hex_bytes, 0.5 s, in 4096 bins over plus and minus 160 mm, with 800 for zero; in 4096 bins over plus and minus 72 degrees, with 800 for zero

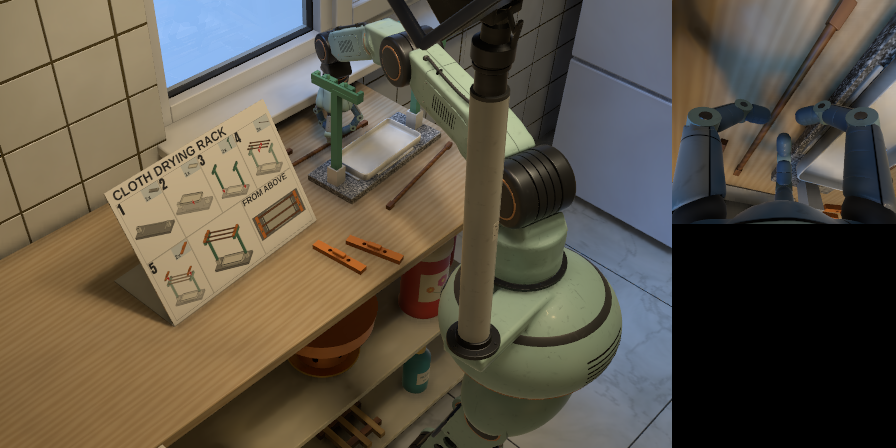R 0 1257 1723, 1 100 0, 71 0 -71, 31, tips 0 -25 133, 19 11 133, -20 11 133. Base. Camera 1289, 0 67 74, 100 0 0

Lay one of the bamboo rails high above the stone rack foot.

7FD80084A800800800CD580080E800800800800800800800800800800
